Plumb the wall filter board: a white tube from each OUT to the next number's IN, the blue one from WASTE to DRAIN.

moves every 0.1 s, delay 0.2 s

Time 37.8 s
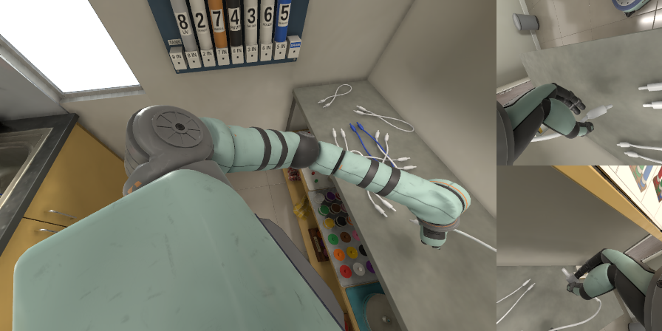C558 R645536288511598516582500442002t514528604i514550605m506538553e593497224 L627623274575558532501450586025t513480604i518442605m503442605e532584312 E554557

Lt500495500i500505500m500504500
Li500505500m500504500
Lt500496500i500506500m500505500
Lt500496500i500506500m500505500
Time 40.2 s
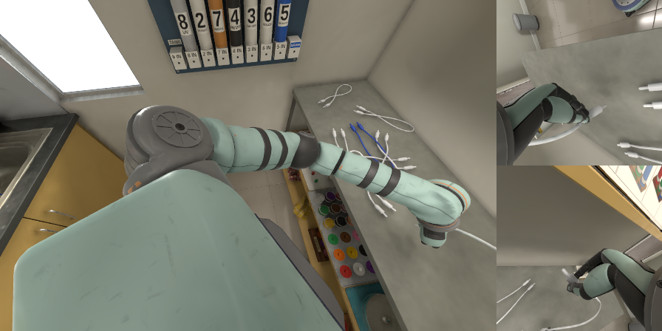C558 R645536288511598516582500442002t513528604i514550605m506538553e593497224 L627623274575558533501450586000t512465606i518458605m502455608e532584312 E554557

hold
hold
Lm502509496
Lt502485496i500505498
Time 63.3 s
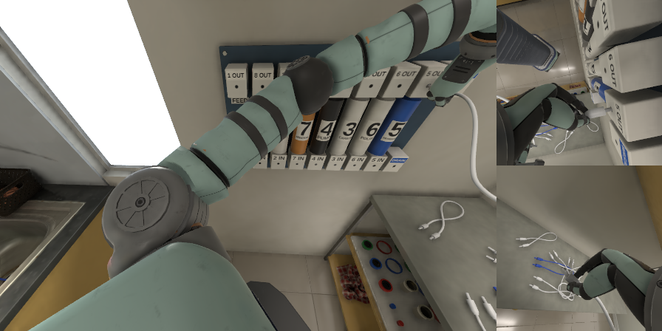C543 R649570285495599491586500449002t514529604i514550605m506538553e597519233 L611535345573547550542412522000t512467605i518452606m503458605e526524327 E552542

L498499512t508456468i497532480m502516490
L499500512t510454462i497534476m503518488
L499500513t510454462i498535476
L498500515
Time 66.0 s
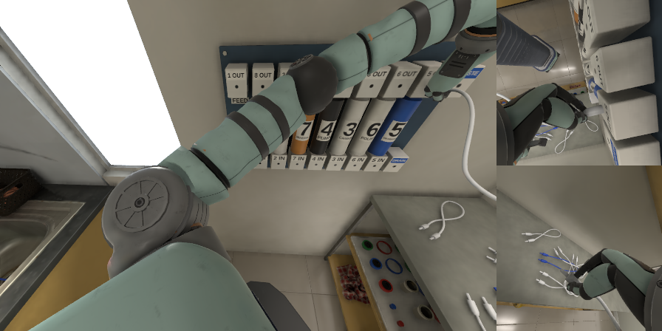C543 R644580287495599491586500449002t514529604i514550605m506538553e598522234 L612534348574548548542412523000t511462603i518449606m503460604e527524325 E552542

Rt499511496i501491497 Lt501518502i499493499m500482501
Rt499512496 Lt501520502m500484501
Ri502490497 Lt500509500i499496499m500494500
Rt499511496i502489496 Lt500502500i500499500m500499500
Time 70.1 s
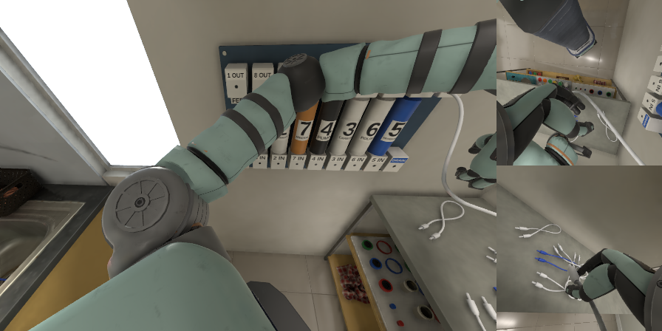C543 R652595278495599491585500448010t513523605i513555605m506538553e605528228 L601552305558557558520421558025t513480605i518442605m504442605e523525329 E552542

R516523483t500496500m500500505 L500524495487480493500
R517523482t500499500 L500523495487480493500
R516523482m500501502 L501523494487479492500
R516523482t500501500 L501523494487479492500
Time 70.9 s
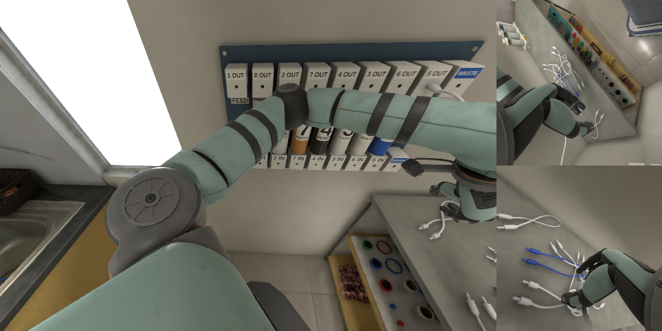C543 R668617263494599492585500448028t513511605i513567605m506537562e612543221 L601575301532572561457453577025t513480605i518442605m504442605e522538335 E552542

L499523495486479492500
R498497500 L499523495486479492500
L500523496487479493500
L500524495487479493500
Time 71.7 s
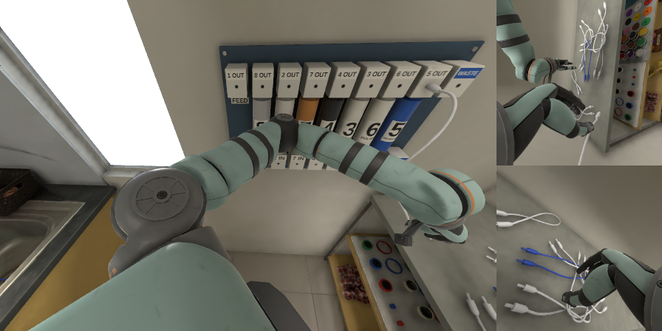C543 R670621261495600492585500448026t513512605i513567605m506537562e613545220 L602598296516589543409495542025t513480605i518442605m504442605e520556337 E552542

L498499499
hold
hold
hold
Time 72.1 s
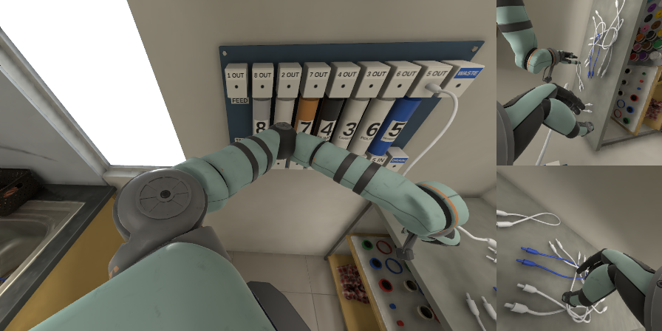C543 R670620261495600492585500448026t513512605i513567605m506537562e613545220 L602602295515591539405502532025t513480605i518442605m504442605e520560337 E552542

L499498501
R498498500
L499499501
hold
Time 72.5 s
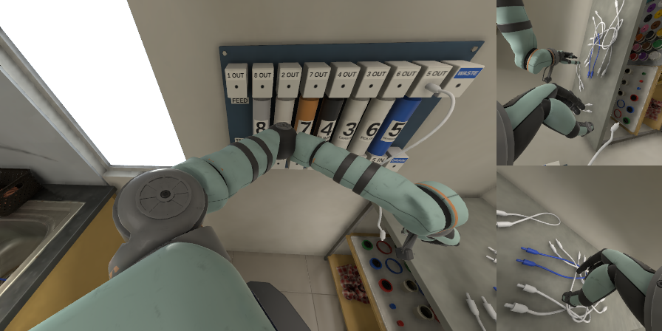C543 R670621261495600492585500448026t513512605i513567605m506537562e613545220 L602602295515591539405502532025t513480605i518442605m504442605e520560337 E552542

R499498500
hold
hold
hold
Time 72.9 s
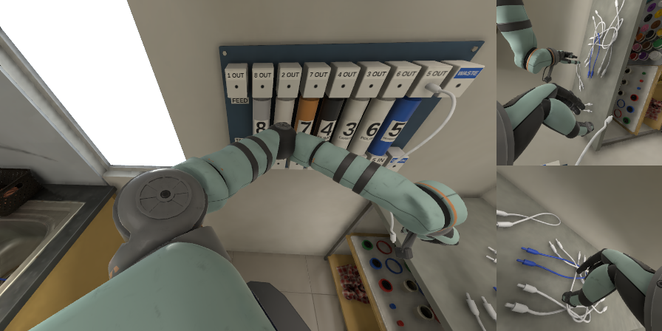C543 R670620261495600492585500448026t513512605i513567605m506537562e613545220 L602602295515591539405502532025t513480605i518442605m504442605e520560337 E552542

R498498499
hold
hold
hold
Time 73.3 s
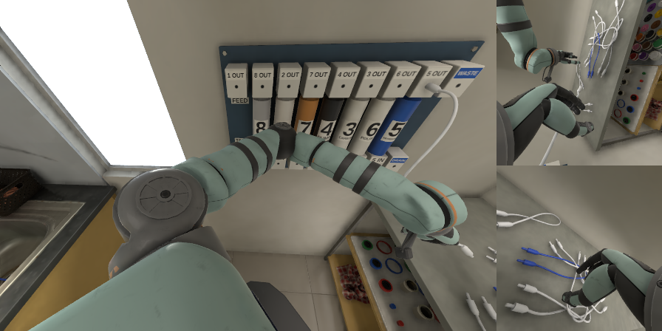C543 R670620261495600492585500448026t513512605i513567605m506537562e613545220 L602602295515591539405502532025t513480605i518442605m504442605e520560337 E552542

hold
hold
hold
hold
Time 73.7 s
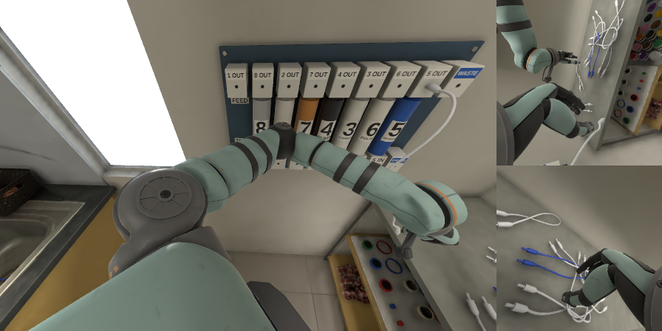C543 R670620261495600492585500448026t513512605i513567605m506537562e613545220 L602602295515591539405502532025t513480605i518442605m504442605e520560337 E552542

hold
hold
hold
hold
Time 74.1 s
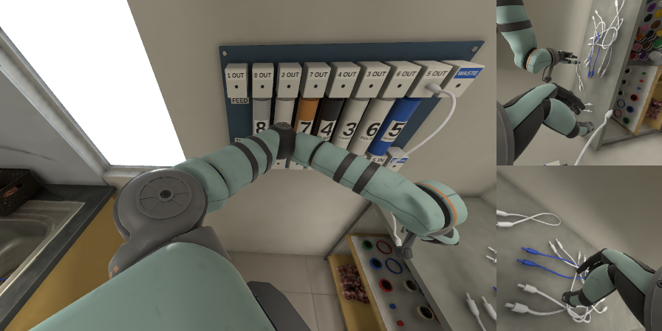C543 R670620261495600492585500448026t513512605i513567605m506537562e613545220 L602602295515591539405502532025t513480605i518442605m504442605e520560337 E552542

hold
hold
hold
hold
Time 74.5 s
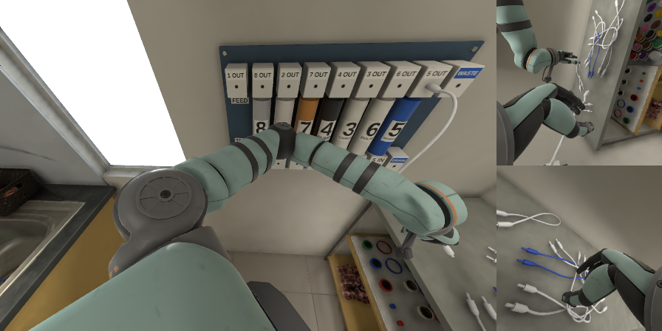C543 R670620261495600492585500448026t513512605i513567605m506537562e613545220 L602602295515591539405502532025t513480605i518442605m504442605e520560337 E552542

hold
hold
hold
hold
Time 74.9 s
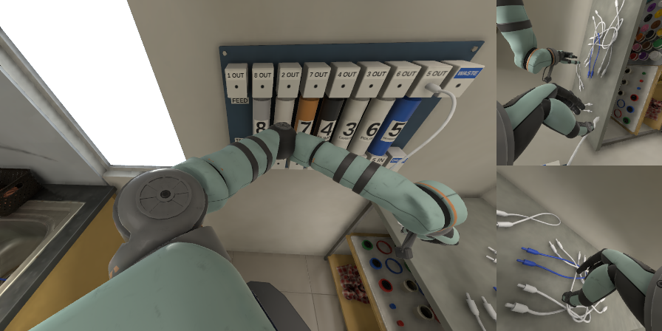C543 R670620261495600492585500448026t513512605i513567605m506537562e613545220 L602602295515591539405502532025t513480605i518442605m504442605e520560337 E552542

hold
hold
hold
hold
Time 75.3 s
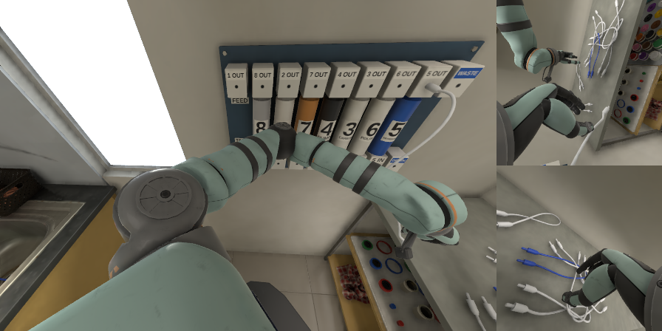C543 R670620261495600492585500448026t513512605i513567605m506537562e613545220 L602602295515591539405502532025t513480605i518442605m504442605e520560337 E552542

hold
hold
hold
hold
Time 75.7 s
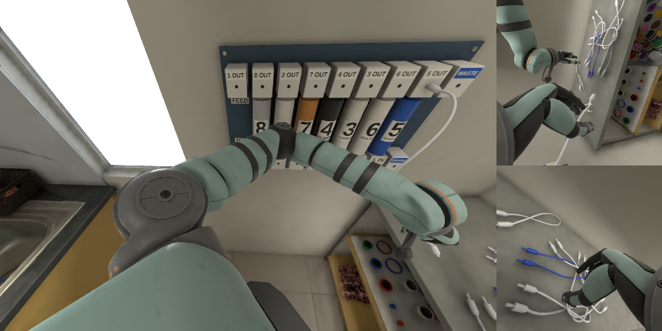C543 R670620261495600492585500448026t513512605i513567605m506537562e613545220 L602602295515591539405502532025t513480605i518442605m504442605e520560337 E552542

hold
hold
hold
hold
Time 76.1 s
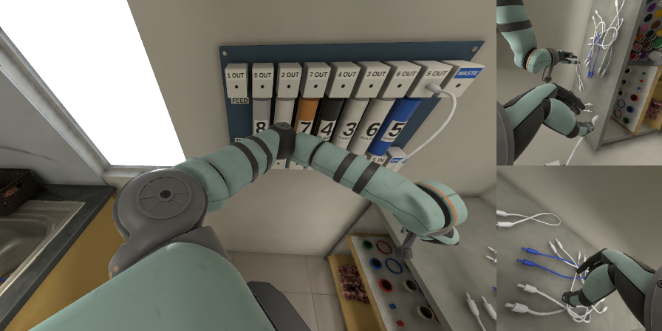C543 R670620261495600492585500448026t513512605i513567605m506537562e613545220 L602602295515591539405502532025t513480605i518442605m504442605e520560337 E552542

hold
hold
hold
hold
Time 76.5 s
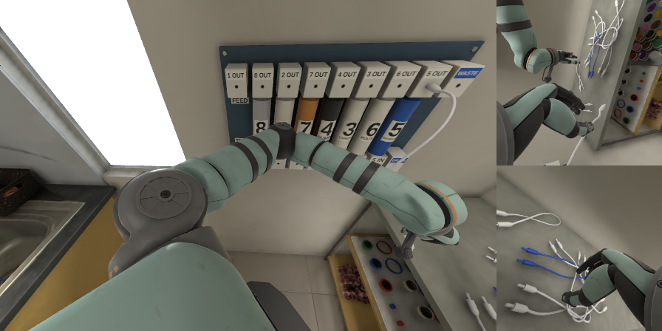C543 R670620261495600492585500448026t513512605i513567605m506537562e613545220 L602602295515591539405502532025t513480605i518442605m504442605e520560337 E552542

hold
hold
hold
hold
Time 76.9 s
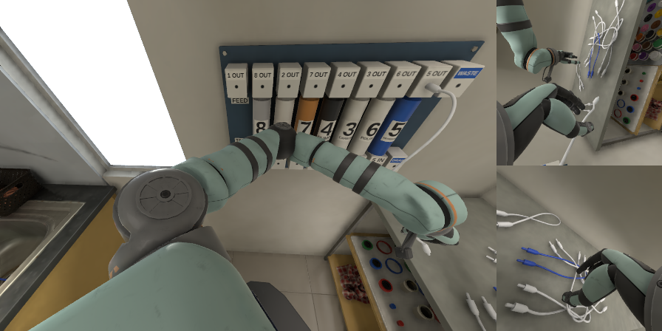C543 R670620261495600492585500448026t513512605i513567605m506537562e613545220 L602602295515591539405502532025t513480605i518442605m504442605e520560337 E552542

hold
hold
hold
hold
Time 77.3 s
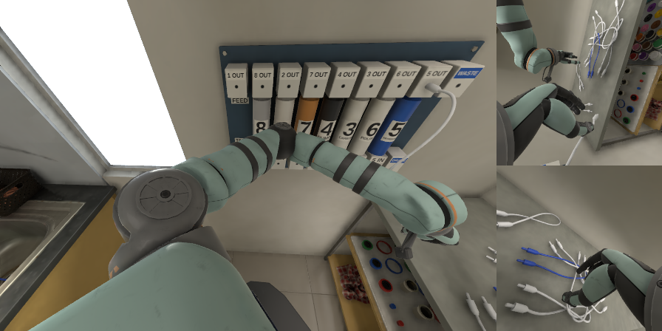C543 R670620261495600492585500448026t513512605i513567605m506537562e613545220 L602602295515591539405502532025t513480605i518442605m504442605e520560337 E552542

hold
hold
hold
hold
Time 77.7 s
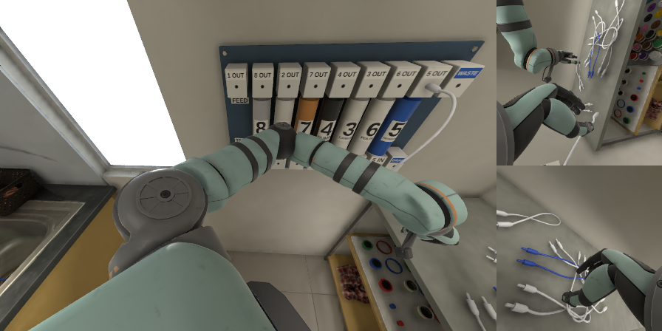C543 R670620261495600492585500448026t513512605i513567605m506537562e613545220 L602602295515591539405502532025t513480605i518442605m504442605e520560337 E552542

hold
hold
hold
hold
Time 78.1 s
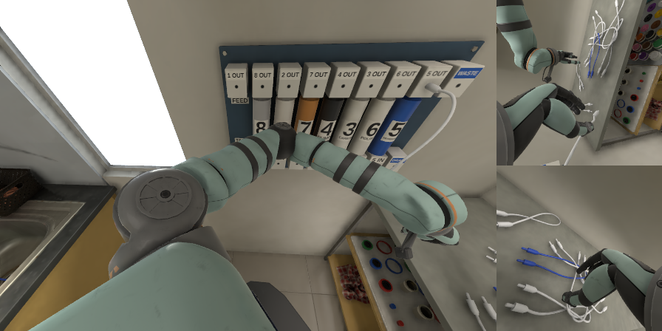C543 R670620261495600492585500448026t513512605i513567605m506537562e613545220 L602602295515591539405502532025t513480605i518442605m504442605e520560337 E552542

hold
hold
hold
hold
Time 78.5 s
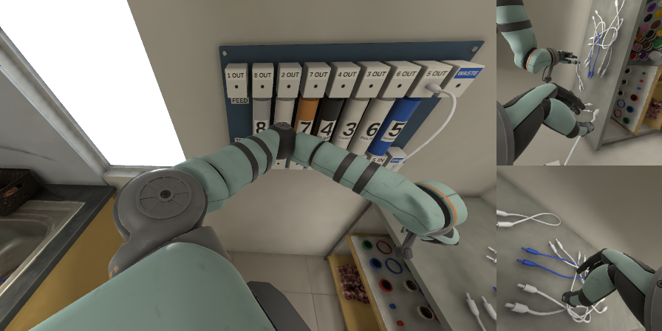C543 R670620261495600492585500448026t513512605i513567605m506537562e613545220 L602602295515591539405502532025t513480605i518442605m504442605e520560337 E552542

hold
hold
hold
hold
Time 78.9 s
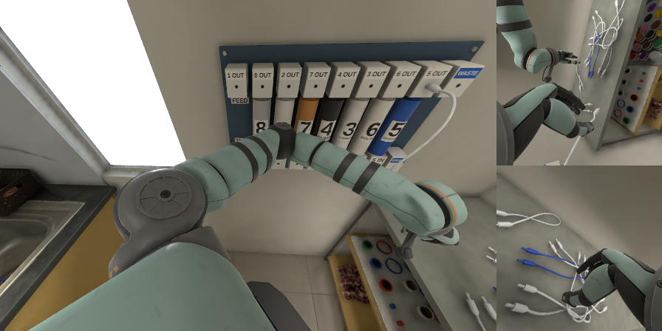C543 R670620261495600492585500448026t513512605i513567605m506537562e613545220 L602602295515591539405502532025t513480605i518442605m504442605e520560337 E552542

hold
hold
hold
hold
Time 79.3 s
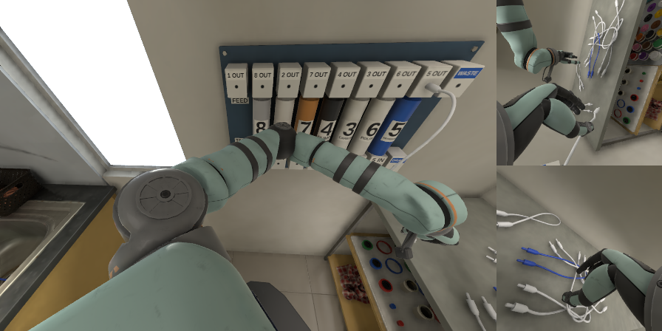C543 R670620261495600492585500448026t513512605i513567605m506537562e613545220 L602602295515591539405502532025t513480605i518442605m504442605e520560337 E552542

hold
hold
hold
hold
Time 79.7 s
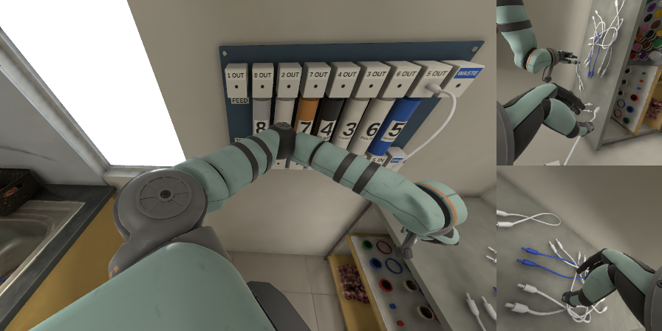C543 R670620261495600492585500448026t513512605i513567605m506537562e613545220 L602602295515591539405502532025t513480605i518442605m504442605e520560337 E552542

hold
L503508500504500491500
L507517500507500483500
L508520500508500480500
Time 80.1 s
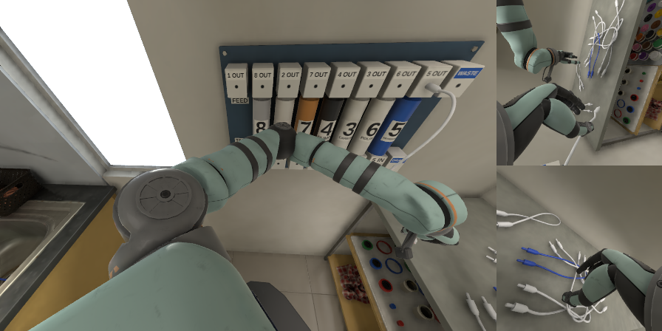C543 R670620261495600492585500448026t513512605i513567605m506537562e613545220 L602602295515591539405502532025t513480605i518442605m504442605e520560337 E552542

L508520500508500479500
L508521501509500479500
L509521500509500479500
L509521500509500479500
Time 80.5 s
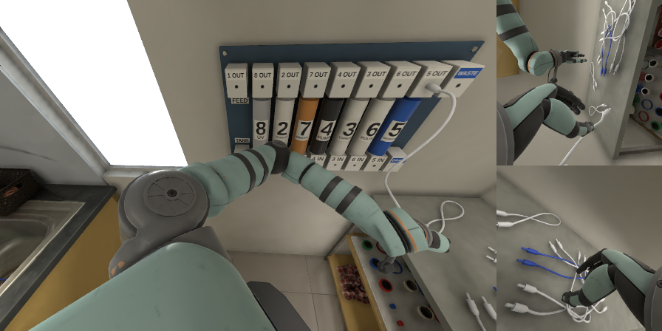C543 R670620261495600492585500448026t513512605i513567605m506537562e613545220 L607610296539578549409525533025t513480605i518442605m504442605e517575335 E552542

L509521500508500479500e495529485
L508519500508500481500e497524484
L507516500507500483500e499520484
L504510500505501488500e500513488
